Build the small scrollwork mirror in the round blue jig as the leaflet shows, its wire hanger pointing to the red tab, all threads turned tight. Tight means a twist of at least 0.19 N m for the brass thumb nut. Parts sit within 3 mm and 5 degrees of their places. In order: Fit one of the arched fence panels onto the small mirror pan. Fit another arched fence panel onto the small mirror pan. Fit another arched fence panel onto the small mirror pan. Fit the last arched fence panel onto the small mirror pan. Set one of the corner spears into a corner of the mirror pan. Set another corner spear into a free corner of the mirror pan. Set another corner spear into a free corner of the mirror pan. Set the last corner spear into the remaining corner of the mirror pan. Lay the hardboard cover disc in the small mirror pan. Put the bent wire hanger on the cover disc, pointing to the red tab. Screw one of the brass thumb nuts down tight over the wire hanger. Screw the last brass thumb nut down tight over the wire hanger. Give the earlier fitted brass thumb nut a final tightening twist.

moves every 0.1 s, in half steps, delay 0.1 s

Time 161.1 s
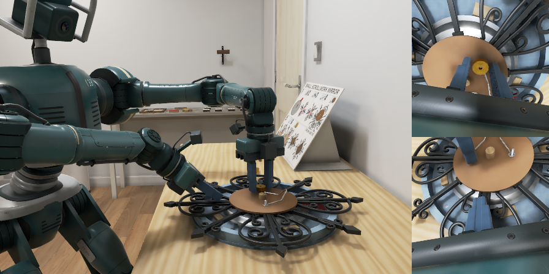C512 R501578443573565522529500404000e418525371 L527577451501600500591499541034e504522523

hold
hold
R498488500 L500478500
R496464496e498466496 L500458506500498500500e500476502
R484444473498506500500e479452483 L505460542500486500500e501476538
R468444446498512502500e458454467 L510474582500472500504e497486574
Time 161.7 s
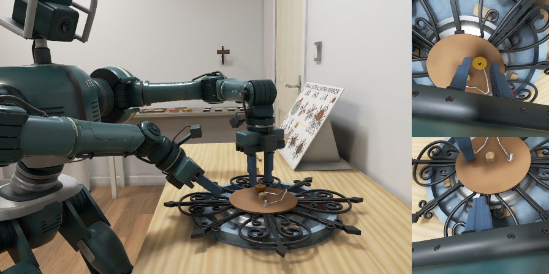C512 R499571440572566520527500404000e416519370 L528571455501600500589499545034e504518527

R457458427500518504500e441468458 L511488599500466502500e494494587
R450474413500522504500e433478457 L509496602500464502500
R445484408498522506500e425484455 L509500602500464500500
R443488410498520506500e421488460 L511500601500464500500
R443486408500522504500e415488464 L513500603502464500500
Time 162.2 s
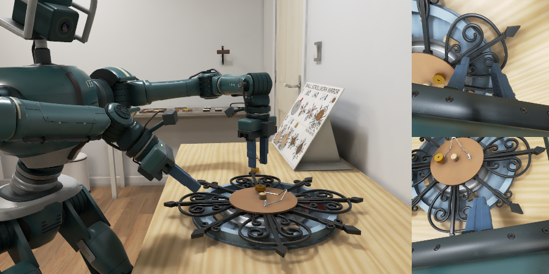C512 R485564418572569506509500400000e397513358 L531569483501600499569500572038e499518552

R445488408500522504500e414490470 L511502601502464500500
R447488406500522506500 L511502601500464500500
R451486405500522506500 L511502601500464502500
R455486405498522506500 L509508600500464502500
R455488403498522506500e421500492 L511518593500468500500
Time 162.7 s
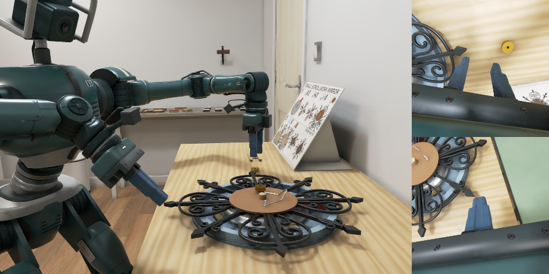C512 R471560393569572492488500401000e374512352 L534570511500600500541500591038e489520571

R451488403500522504500e420500498 L507528566502478500500
R445488406500522504500e414504500 L504534534502488500500
R441488410500522504500 L501524514
R438488414500522506500 L500508504500498500500
R434488420502520506500
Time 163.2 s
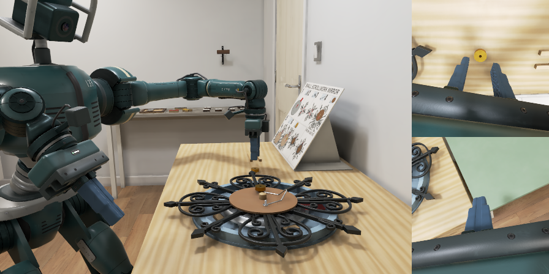C512 R456556368563575479468500405000e351514353 L535576520501600500530500595038e485521577

R434488424502520504500
R447488438500518502500
R467492454500512502500
R484498473500506502500
hold
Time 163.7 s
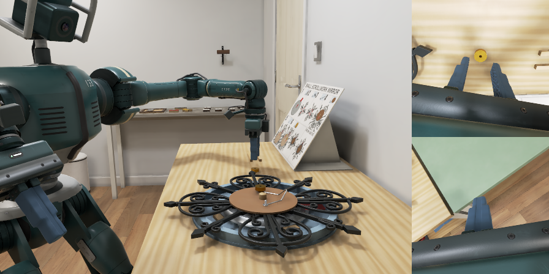C512 R444554353558577472456501410000e338518356 L535576520500600500530500595038e485521577

hold
hold
R500500500
L500504500
L500524500
L500546502
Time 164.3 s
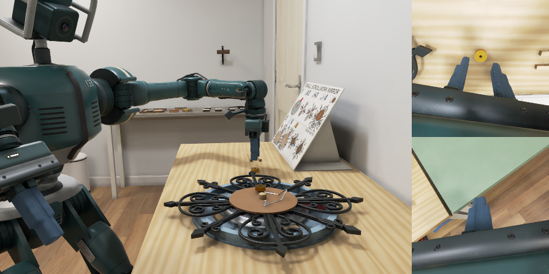C512 R444554353558577472456500410000e338518356 L535578520500600500530499595038e485522576

L500550502
L500542500
L500526500
L500512500
hold
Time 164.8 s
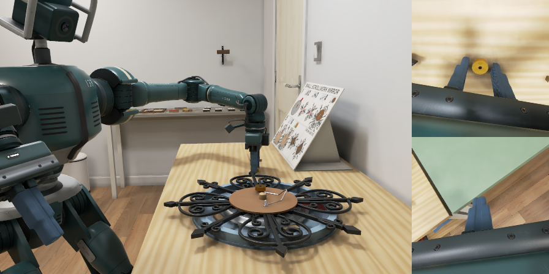C512 R444554353558577472456500410000e338518356 L535587520500600500530499595038e485523576

hold
L500500500500500500462
hold
hold
hold
hold
